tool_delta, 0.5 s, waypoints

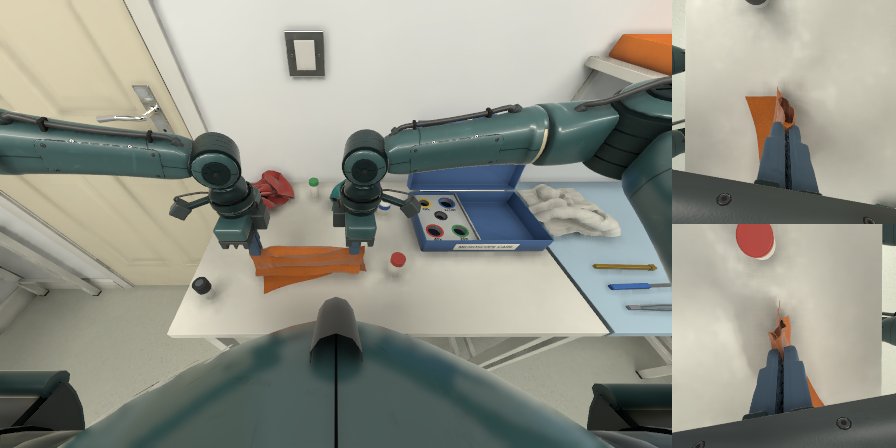R 38 384 282, -1 100 -1, 1 -1 -100, 3. L -168 386 279, 0 100 0, 0 0 100, 2. Base. Head 0 48. Camera 489, 0 74 67, 100 0 0

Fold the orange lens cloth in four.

R500458539500500500498 L500542539500500500499 B500500500 E499500
